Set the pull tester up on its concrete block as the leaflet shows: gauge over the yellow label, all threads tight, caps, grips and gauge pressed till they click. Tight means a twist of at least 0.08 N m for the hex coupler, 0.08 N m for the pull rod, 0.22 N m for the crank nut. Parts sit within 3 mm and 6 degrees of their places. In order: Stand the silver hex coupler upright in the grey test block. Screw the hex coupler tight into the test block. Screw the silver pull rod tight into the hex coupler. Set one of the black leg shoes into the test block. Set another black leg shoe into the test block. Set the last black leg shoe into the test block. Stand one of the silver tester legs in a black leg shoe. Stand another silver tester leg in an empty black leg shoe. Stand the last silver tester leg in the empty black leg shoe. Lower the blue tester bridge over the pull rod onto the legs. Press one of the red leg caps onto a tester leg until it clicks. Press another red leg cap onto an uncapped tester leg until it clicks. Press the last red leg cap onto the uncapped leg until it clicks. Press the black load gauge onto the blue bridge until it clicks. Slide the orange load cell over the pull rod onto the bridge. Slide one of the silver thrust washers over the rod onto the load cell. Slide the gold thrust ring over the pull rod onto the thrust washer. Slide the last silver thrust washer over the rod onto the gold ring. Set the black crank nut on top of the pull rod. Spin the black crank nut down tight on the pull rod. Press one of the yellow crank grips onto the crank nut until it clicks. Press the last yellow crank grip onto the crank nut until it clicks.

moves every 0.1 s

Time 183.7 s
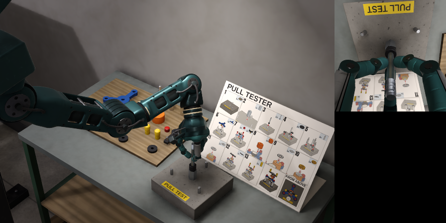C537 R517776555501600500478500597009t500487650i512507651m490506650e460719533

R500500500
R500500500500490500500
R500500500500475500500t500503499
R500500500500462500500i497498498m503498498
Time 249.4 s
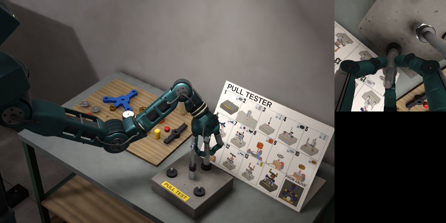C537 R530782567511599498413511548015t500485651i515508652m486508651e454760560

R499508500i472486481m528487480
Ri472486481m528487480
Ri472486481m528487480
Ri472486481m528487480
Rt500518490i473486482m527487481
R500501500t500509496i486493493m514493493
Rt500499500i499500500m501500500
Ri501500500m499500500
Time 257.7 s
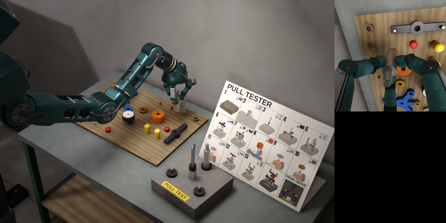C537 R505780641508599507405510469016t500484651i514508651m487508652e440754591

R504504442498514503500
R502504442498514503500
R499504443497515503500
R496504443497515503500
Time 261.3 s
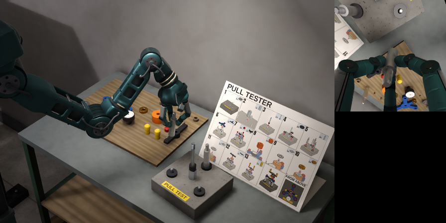C537 R501761578500600500404500527016t500484651i514508651m487508652e440747565

R499517452500516500500
R496517454500516500500
R496513464500513500500
R497509476500508500500
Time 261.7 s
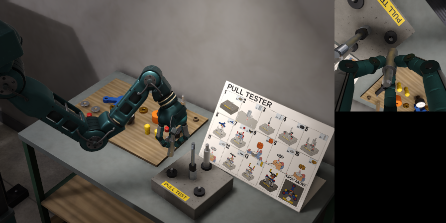C537 R500768561500600501411500546016t500484651i514508651m487508652e437753555

R498504489500504500500
hold
R500500500
R500500500499500500500
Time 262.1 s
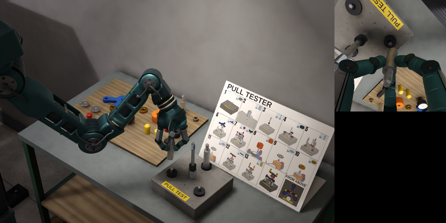C537 R500768559500600500412500548016t500484651i514508651m487508652e436754554

hold
Ri474484482
R500501500500500499500i474484482
R499507500500500496500i474484482
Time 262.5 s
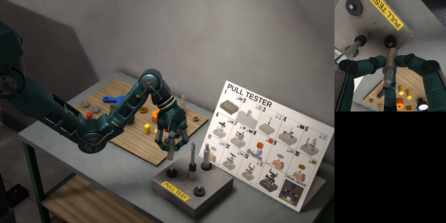C537 R500769559501600500412501548016t500484651i514508652m487508652e436754554

R499515500499500494500i474484481
R499519500498500493500i474483481
R499519501498500493500i474483482
R499517501499500495500i474483482
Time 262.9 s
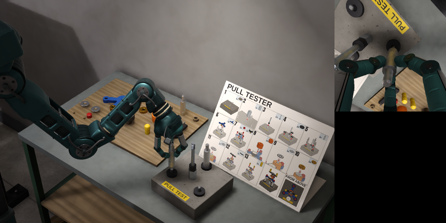C537 R500777559510599498413510548016t500484651i514508652m487508652e428759553

R500514500i474483481
R500512500i474483481
R500511500i474483481
R500511500i474483481
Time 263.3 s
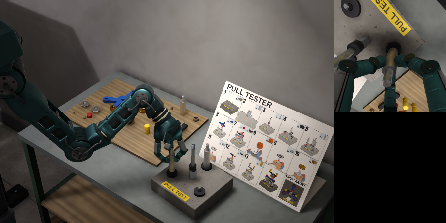C537 R500782559511599498413511548016t500484651i514508652m487508652e425761552

R500511500i474483481
R500506500i474483481
Ri474483481
Ri474483481m526486482
R500501500i474483481
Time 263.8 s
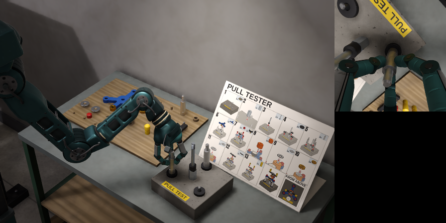C537 R500784559511599498413511548016t500484651i514508652m487508652e424762552

Rt500516491i480487487m520489487
Rt500506497i493495496m507496496
Rt500499500i501500500m499500500
Rt500499500
Rt500498500i501501500m499501500
Rt500498500i502501500m499501500
Rt500497500i503502500m497502500
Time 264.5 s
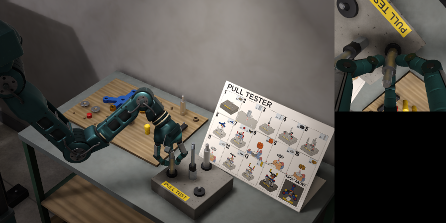C537 R500784559511599498413511548021t500480652i516510652m484509652e423762552

hold
Rm497502500
Rt500499500i502501500m497502500
R500498500t500499500
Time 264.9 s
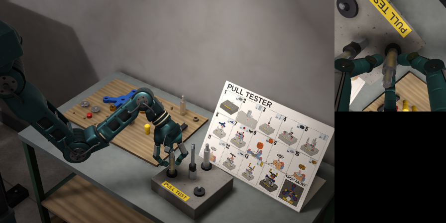C537 R500784559511599498413511548028t500478652i519511652m481511652e423762552

R500491500
R500481500t500499500
R500473500
R500468501500499500500t500499501
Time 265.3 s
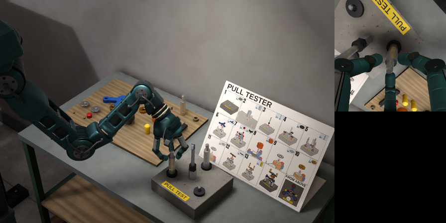C537 R500776559511599498413511548030t500477652i520512652m480512652e426760553

R503469508500496501500
R507474518500492502500t500497500i503502500m497501500
R512484533499486502500
R515492547499480502500t500498500
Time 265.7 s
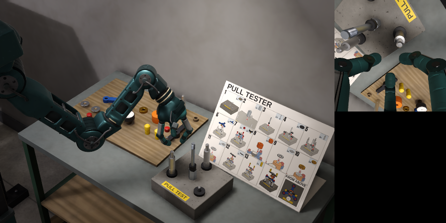C537 R503767569510600499406509534035t500474652i522513652m478513652e434755557

R515496556499477503500
R513496558500477503500
R510496559500477502500
R507496559500478502500
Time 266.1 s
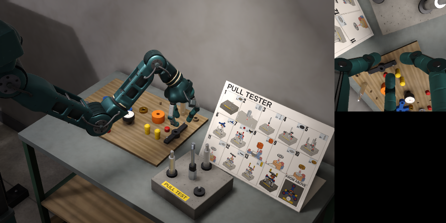C537 R508765593505600500400505501036t500474653i523513652m477513652e439747567

R504496560500478502500
R501497559500478502500
R498497557500479502500
R496497552501482502500
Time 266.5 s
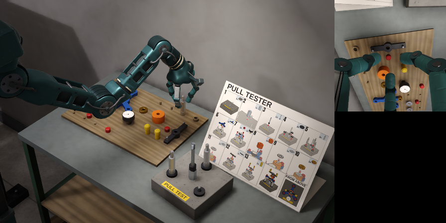C537 R508764618501600499404501471036t500474653i523513652m477513652e442738578

R496498540501486501500
R496499527501490501500
R498499513
hold
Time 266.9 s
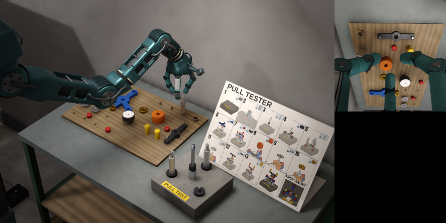C537 R507763628500600500409500460036t500474653i523513652m477513652e443733584

hold
hold
R500500500
hold
R500502500
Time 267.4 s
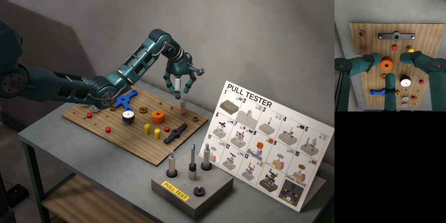C537 R507763627500600501408500460036t500474653i523513652m477513652e443733584

R500507500e500507500
R500515500e500515500
R500522500e500522500
R500527500e499525500
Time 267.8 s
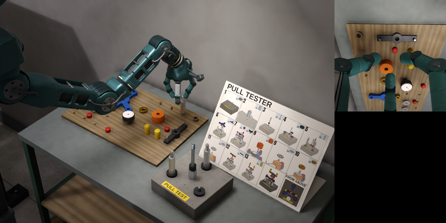C537 R507770627500600501408500460036t500474653i523513652m477513652e442738583

R500528500e499525499
R500524500e499523500
R500521500e500522500
R500522500e500522500
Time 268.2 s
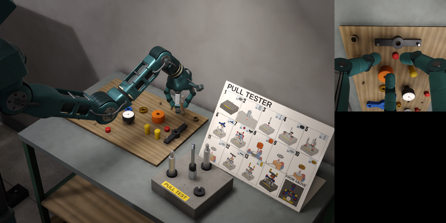C537 R507780627500600500408500460036t500474653i523513652m477513652e442748583

R500521500e500522500
R500521500e500522500
R500517500e501520501
R500511500e501514501
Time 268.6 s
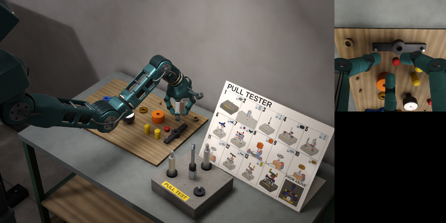C537 R507789627500600501408500460036t500474653i523513652m477513652e442757583

R500503500
hold
hold
hold
hold
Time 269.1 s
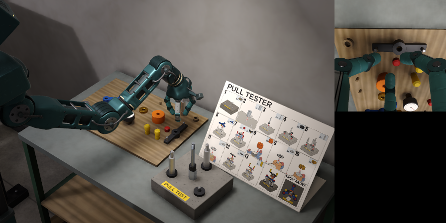C537 R507789627500600501408500460036t500474653i523513652m477513652e443759584

R502498508500498499500
R504496519501497497500
R506492533503496495500
R506490543505495494500
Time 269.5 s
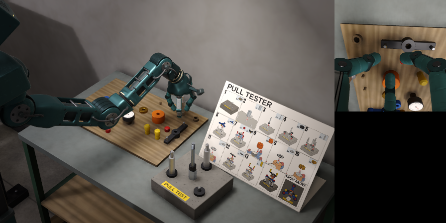C537 R508787635504600502410504457036t500474653i523513652m477513652e443755587

R506488548505494493500
R505489547505494494500
R504491538505495495500
R502494526504497496500
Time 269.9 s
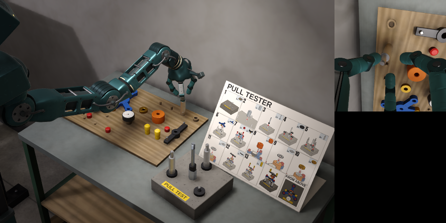C537 R511783654511599510415514450036t500474653i523513652m477513652e443744595

R501497513
hold
hold
hold
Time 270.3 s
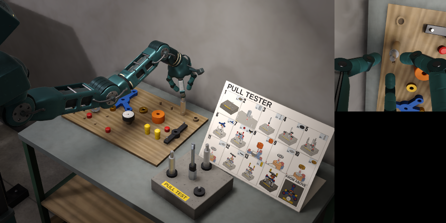C537 R511782657513599511415517449036t500474653i523513652m477513652e443742596

hold
hold
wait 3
R500507499500501500500
R500514499501503500500
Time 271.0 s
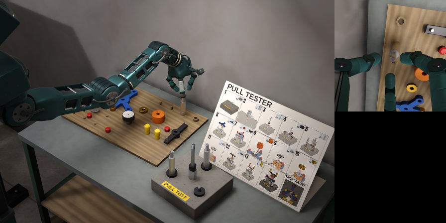C537 R511783657513598511415517450036t500474653i523513652m477513652e442742596

R500519499
R500520500500501500500
R500521500
R500521500
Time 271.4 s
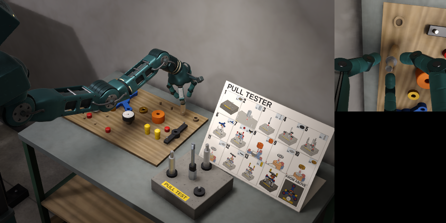C537 R511791657513598512414517452036t500474653i523513652m477513652e442745595

R500519500
R500516500
R500510500
hold
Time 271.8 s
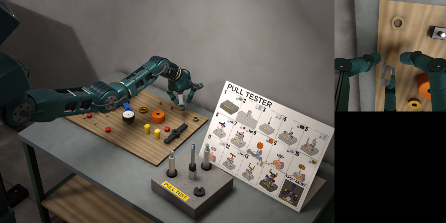C537 R511798657513598512414517452036t500474653i523513652m477513652e441746595

hold
Rt500503500i498499500m502499500
Rt500505500i496498500m504498500
Rt500505500
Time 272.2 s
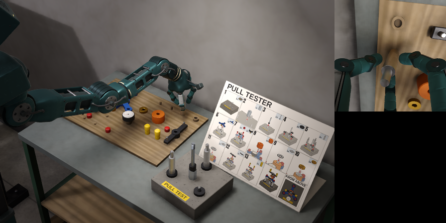C537 R511798657513598512414517452031t500477653i521512652m479512652e441746595

Rt500505500i496498500m504498500
Rt500505500i496498500m504498500
Rt500505500i496498500m504498500
Rt500505500i496498500m504498500
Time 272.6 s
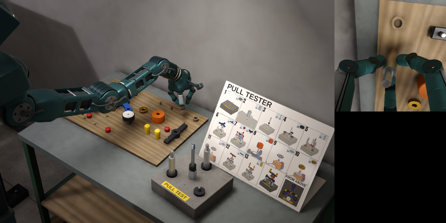C537 R511798657513598512414517452022t500482653i517510652m483510652e441746595

Rt500505500i496498500m504498500
Rt500501500i499500500m501500500
Rt500509495i489494494m511494494
Rt500518490i479488487m522488486
Rt500524486i472484480m529484480
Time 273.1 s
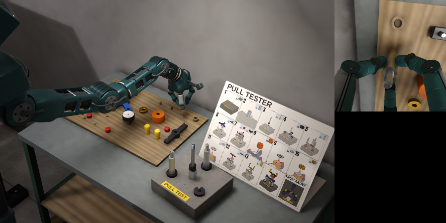C537 R511798657513598512414517452016t500485652i515509652m485509652e441746595

Rt500522487
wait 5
R500499500
hold
hold
hold
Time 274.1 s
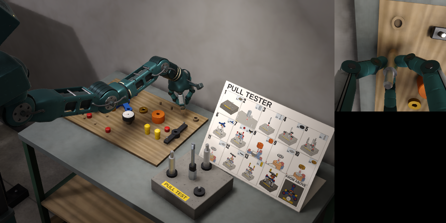C537 R511798657513598512414517452016t500486652i515508652m485509652e441746595

R499490500
R499480500
R499471500
R500466500
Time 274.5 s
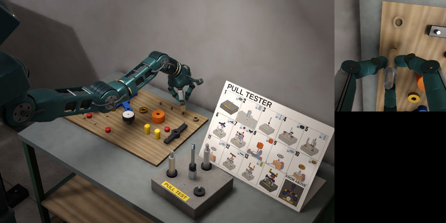C537 R511793657513598512414517452016t500486652i515508652m485509652e441745595

R500457500
R501450499
R502445496500501501500
R505444489500503501500
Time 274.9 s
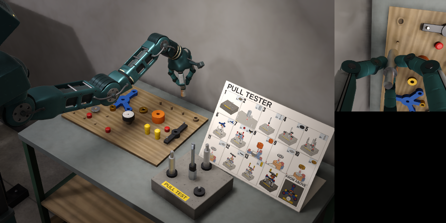C537 R511774657513598512414517452016t500486652i515508652m485509652e444738597

R512453475500507501500
R518467461499511502500
R522483450499514503500
R523494445499515503500
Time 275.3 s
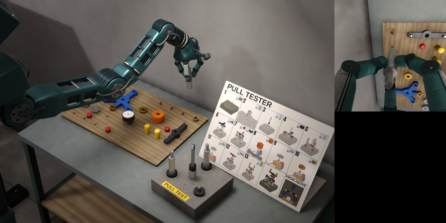C537 R518756642512599510407515465016t500486652i515508652m485509652e450733593

R521500443499516502500
R518500443499516502500
R515500442499516503500
R513500441499516503500
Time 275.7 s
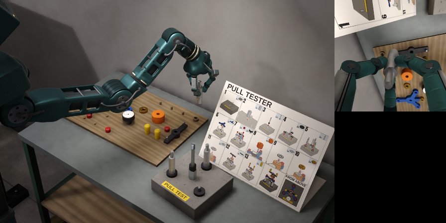C537 R525756621511599507402512484016t500486652i515508652m485509652e455737583

R511499440499516503500
R508500440499517503500
R506500440499517503500i473486481m528485480
R503500440499517502500i473486481m528485480
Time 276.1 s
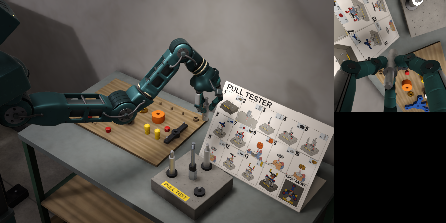C537 R530756595508600504401508509016t500486652i515508652m485509652e460740572

R500499440499517502500i473486481m528485480
R498500440499517503500i473486481m528485480
R496499440499517503500i473486481m528485481
R493500440499517503500i473486481m528485480
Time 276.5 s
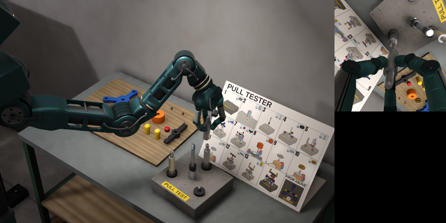C537 R529756567505600501407504536016t500486652i515508651m485509652e463744560

R490500441499518503500i473486481m528485480
R488502443500518503500i473486481m528485480
R487514451500515503500i473486481m528485480
R489526462499512502500i473486481m528485480
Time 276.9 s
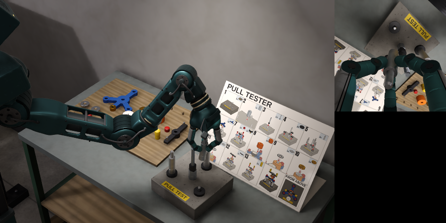C537 R525757545502600501417501556016t500486652i515508651m485509652e463748548

R493529478499507501500i473486481m528485480
R498524492i473486481m528485480
R499513500i473486481m528485480
R500504501i472486481m528485480
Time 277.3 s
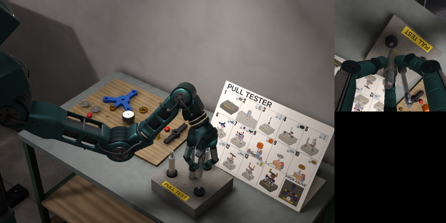C537 R523768537500600500422500563016t500486652i515508651m485509652e460755545

Ri472486481m528485480
R500500500i472486481m528485480
Ri472486481m528485480
Ri472486481m528485480
Ri472486481m528485480
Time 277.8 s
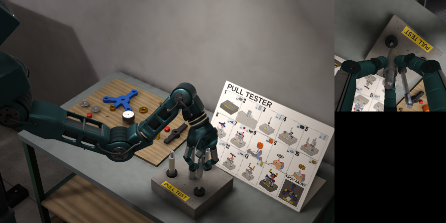C537 R523769537501600500422501562016t500486652i515508651m485509652e460755545

Ri472487481m528485480
R499500500i472487481m528485480
Ri472487481m528485480
Rt500520488i472487481m528485480
Ri472487481m528485480
R499504500499500499500i472487481m528485480
R499512500498499496500i472487481m528485480
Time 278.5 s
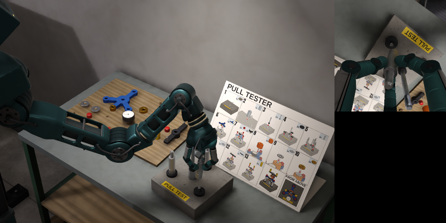C537 R523770537502600499422502562016t500486652i515508651m485509652e459755545

R498518500497498494500i472487481m528485480
R498520500497498494500i472487481m528486480
R499519500497498495500i472487481m528486480
R499516500i472487481m528486480
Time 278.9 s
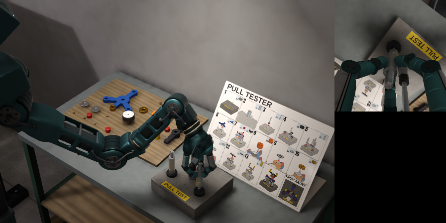C537 R522778537510599495420511560016t500486652i515508651m485509652e453764546

R500513500i472487481m528486480
R500511500i472487481m528486480
R500511500i472487481m528486480
R500511500i472487481m528486480
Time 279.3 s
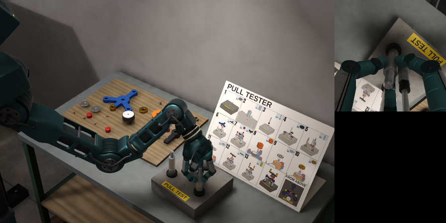C537 R522783537510599495420511560016t500486652i515508651m485509651e451767546

R500509500i472487481m528486480
Ri472487481m528486480
Ri472487481m528486481
Ri472487481m528486481
Ri472487481m528486481
Rt500511495i485493492m515492492
Rt500499500i499500500m501500500
Ri501500500m499500500
Rt500499500i501501500m499501500
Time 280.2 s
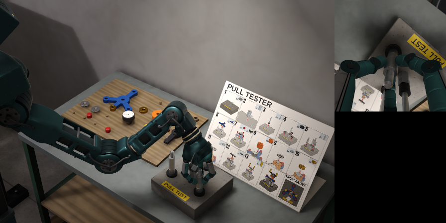C537 R522784537510599495420511560019t500484652i516509652m484509652e450768546

R500502500t500499500i501501500m499501500
Rt500498500i502501500m498501500
Rt500493500i504503500m496503500
hold
